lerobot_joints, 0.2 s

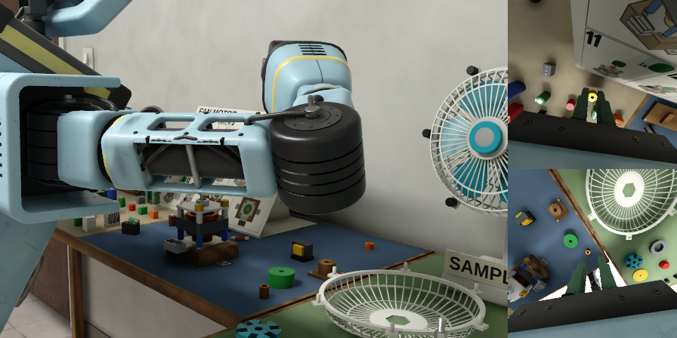R joints 120 71 -67 125 -78 107 -104, 400 -332 171, 0 0 -100, -34 -94 0, 22. L joints 117 52 -89 91 -93 87 -134, 561 331 30, 0 1 -100, 13 -99 -1, 15. Torso joints 341. Base. Camera -249 -971 371, 66 73 -17, 75 -66 1
{"right_j1.pos": 119.9, "right_j2.pos": 70.7, "right_j3.pos": -67.0, "right_j4.pos": 124.9, "right_j5.pos": -77.9, "right_j6.pos": 107.5, "right_j7.pos": -104.4, "right_grip.pos": 20, "left_j1.pos": 117.0, "left_j2.pos": 52.3, "left_j3.pos": -89.0, "left_j4.pos": 90.7, "left_j5.pos": -93.2, "left_j6.pos": 87.5, "left_j7.pos": -133.8, "left_grip.pos": 14, "t1.pos": 340.8, "forward.pos": 0.0, "left.pos": 0.0, "turn_left.pos": 0.0}

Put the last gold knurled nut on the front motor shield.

{"right_j1.pos": 119.8, "right_j2.pos": 70.7, "right_j3.pos": -67.1, "right_j4.pos": 124.8, "right_j5.pos": -78.0, "right_j6.pos": 107.4, "right_j7.pos": -104.4, "right_grip.pos": 20, "left_j1.pos": 120.1, "left_j2.pos": 52.0, "left_j3.pos": -87.1, "left_j4.pos": 92.6, "left_j5.pos": -91.0, "left_j6.pos": 92.0, "left_j7.pos": -126.1, "left_grip.pos": 0, "t1.pos": 340.8, "forward.pos": 0.1, "left.pos": 0.0, "turn_left.pos": 0.0}
